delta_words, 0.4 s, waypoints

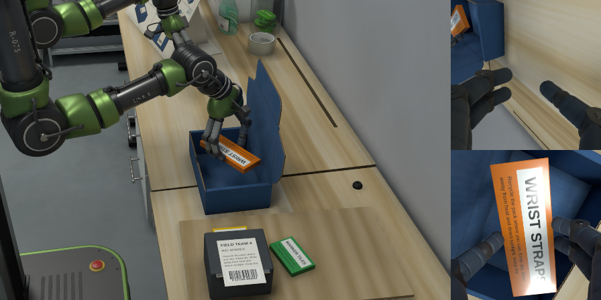R 40 823 1120, 14 98 -16, -75 0 -66, 50, tips 0 -31 145, 12 35 147, -12 36 147. L -73 789 1451, 40 68 -61, -15 71 69, 30, tips 0 24 145, 12 -23 147, -12 -23 146. Base. Camera 922, 2 60 80, 100 -3 0

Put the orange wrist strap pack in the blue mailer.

R right 1 down 65 close 15t500508499i500490499m500496500 L right 0 open 1t500500500i500500500m500499500 B500500500
